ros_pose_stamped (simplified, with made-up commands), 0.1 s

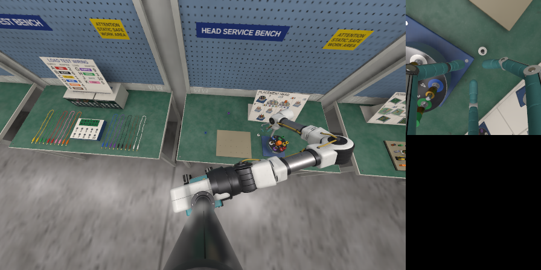R 308 -651 112, 0 0 -100, 96 -28 0, 33, tips 0 -23 199, 20 12 200, -20 12 199. Base. Camera 28 -27 1180, 35 -9 -93, -26 -96 -1
pose: {position: {x: 0.3077, y: -0.6514, z: 0.1118}, orientation: {x: 0.800, y: 0.601, z: 0.002, w: 0.001}}
gripper: {position: 0.0333}
thumb: {thumb_x: 0.0000, thumb_y: -0.0229, thumb_z: 0.1991}
index: {index_x: 0.0200, index_y: 0.0117, index_z: 0.1996}
middle: {middle_x: -0.0198, middle_y: 0.0118, middle_z: 0.1995}
base: {forward: 0.0000, left: 0.0000, turn_left: 0.000}

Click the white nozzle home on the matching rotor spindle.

pose: {position: {x: 0.3263, y: -0.6355, z: 0.0520}, orientation: {x: 0.793, y: 0.609, z: 0.002, w: 0.000}}
gripper: {position: 0.0332}
index: {index_x: 0.0200, index_y: 0.0118, index_z: 0.1995}
middle: {middle_x: -0.0199, middle_y: 0.0119, middle_z: 0.1994}
base: {forward: 0.0001, left: -0.0001, turn_left: 0.000}
